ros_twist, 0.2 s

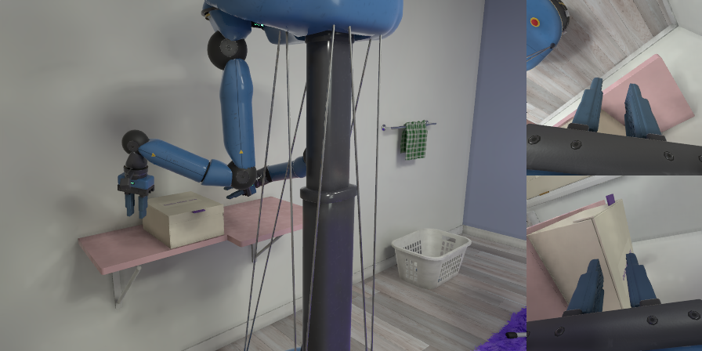R 450 -5 159, 1 97 -22, 8 22 97, 30. L 264 456 212, 19 0 -98, 75 64 15, 30. Base. Camera -844 839 556, 76 -61 -21, -63 -78 -1

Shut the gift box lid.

right_twist: {linear: {x: -0.007, y: -0.052, z: 0.031}, angular: {x: -0.12, y: 0.00, z: 0.02}}
right_gripper: {position: 0.041}
left_twist: {linear: {x: 0.000, y: 0.000, z: 0.000}, angular: {x: 0.00, y: 0.00, z: 0.00}}
left_gripper: {position: 0.039}
cmd_vel: {linear: {x: 0.000, y: 0.000}, angular: {z: 0.00}}
